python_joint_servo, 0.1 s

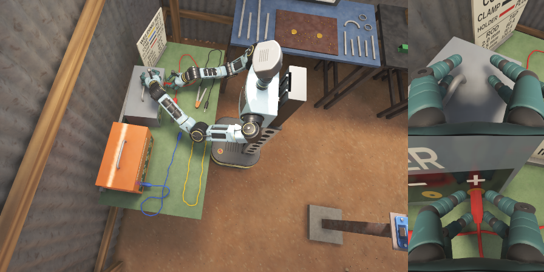R joints 21 10 -30 111 -5 -85 122, 569 -111 875, 73 0 -69, 0 -100 0, 26, tips 19 -21 131, 19 21 131, -19 17 130, -19 -11 128. L joints 64 5 -40 63 65 -58 63, 672 -71 1006, 44 -73 -52, -86 -51 -2, 40, tips 19 28 131, 19 -28 131, -19 -46 132, -19 28 131. Torso joints 637. Base. Camera 306 642 2204, 0 -31 -95, -99 -14 5
right.servo_j([0.372, 0.172, -0.523, 1.943, -0.080, -1.477, 2.123])
right.gripper.move(0.026)
right.move_thumb(0.019, -0.021, 0.131)
right.move_index(0.019, 0.021, 0.131)
right.move_middle(-0.019, 0.017, 0.130)
right.move_ring(-0.019, -0.011, 0.128)
left.servo_j([1.116, 0.089, -0.706, 1.093, 1.134, -1.019, 1.099])
left.gripper.move(0.040)
left.move_thumb(0.019, 0.028, 0.131)
left.move_index(0.019, -0.028, 0.131)
left.move_middle(-0.019, -0.046, 0.132)
left.move_ring(-0.019, 0.028, 0.131)
torso.move(0.637)
base.move(0.000, 0.000, 0.000)

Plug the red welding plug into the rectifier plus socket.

right.servo_j([0.360, 0.178, -0.524, 1.947, -0.091, -1.450, 2.127])
right.move_thumb(0.019, -0.022, 0.131)
right.move_middle(-0.019, -0.008, 0.120)
right.move_ring(-0.019, 0.009, 0.119)
left.servo_j([1.113, 0.095, -0.710, 1.111, 1.114, -1.021, 1.151])
left.move_middle(-0.019, -0.014, 0.128)
